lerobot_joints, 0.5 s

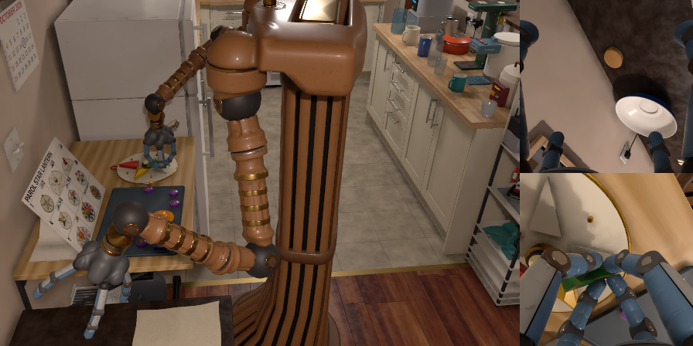R joints 61 78 -122 112 64 -66 -48, 538 -299 59, 0 0 -100, -31 95 0, 17, tips 0 -20 180, 12 -3 176, -2 17 177, -23 9 180. L joints -49 -23 101 132 41 -101 8, 414 626 246, 52 12 -85, -69 -53 -50, 195, tips 0 110 179, 110 0 179, 0 -110 179, -110 0 179. Torso joints 543. Base. Camera -169 1426 1192, 13 -83 -55, -99 -16 0
{"right_j1.pos": 61.4, "right_j2.pos": 77.6, "right_j3.pos": -122.1, "right_j4.pos": 112.5, "right_j5.pos": 64.5, "right_j6.pos": -66.4, "right_j7.pos": -48.2, "right_grip.pos": 9, "right_thumb_x.pos": 0.0, "right_thumb_y.pos": -20.1, "right_thumb_z.pos": 179.9, "right_index_x.pos": 12.0, "right_index_y.pos": -2.6, "right_index_z.pos": 176.4, "right_middle_x.pos": -2.5, "right_middle_y.pos": 16.5, "right_middle_z.pos": 177.5, "right_ring_x.pos": -22.8, "right_ring_y.pos": 8.8, "right_ring_z.pos": 179.6, "left_j1.pos": -49.4, "left_j2.pos": -23.4, "left_j3.pos": 101.2, "left_j4.pos": 132.3, "left_j5.pos": 40.7, "left_j6.pos": -101.1, "left_j7.pos": 8.2, "left_grip.pos": 100, "left_thumb_x.pos": 0.0, "left_thumb_y.pos": 109.8, "left_thumb_z.pos": 178.8, "left_index_x.pos": 109.8, "left_index_y.pos": 0.0, "left_index_z.pos": 178.8, "left_middle_x.pos": 0.0, "left_middle_y.pos": -109.8, "left_middle_z.pos": 178.8, "left_ring_x.pos": -109.8, "left_ring_y.pos": 0.0, "left_ring_z.pos": 178.8, "t1.pos": 542.9, "forward.pos": 0.0, "left.pos": 0.0, "turn_left.pos": 0.0}

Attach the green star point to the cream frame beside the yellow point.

{"right_j1.pos": 62.0, "right_j2.pos": 75.6, "right_j3.pos": -123.1, "right_j4.pos": 111.2, "right_j5.pos": 63.1, "right_j6.pos": -65.9, "right_j7.pos": -46.0, "right_grip.pos": 1, "right_thumb_x.pos": 0.0, "right_thumb_y.pos": -10.1, "right_thumb_z.pos": 174.9, "right_index_x.pos": 3.7, "right_index_y.pos": 5.5, "right_index_z.pos": 171.5, "right_middle_x.pos": 5.3, "right_middle_y.pos": 6.5, "right_middle_z.pos": 172.5, "right_ring_x.pos": -13.0, "right_ring_y.pos": -4.3, "right_ring_z.pos": 175.4, "left_j1.pos": -49.5, "left_j2.pos": -23.4, "left_j3.pos": 101.2, "left_j4.pos": 132.3, "left_j5.pos": 40.7, "left_j6.pos": -101.1, "left_j7.pos": 8.2, "left_grip.pos": 100, "left_thumb_x.pos": 0.0, "left_thumb_y.pos": 109.8, "left_thumb_z.pos": 178.8, "left_index_x.pos": 109.9, "left_index_y.pos": 0.0, "left_index_z.pos": 178.8, "left_middle_x.pos": 0.0, "left_middle_y.pos": -109.9, "left_middle_z.pos": 178.8, "left_ring_x.pos": -109.9, "left_ring_y.pos": 0.0, "left_ring_z.pos": 178.8, "t1.pos": 543.0, "forward.pos": -0.1, "left.pos": -0.1, "turn_left.pos": 0.0}
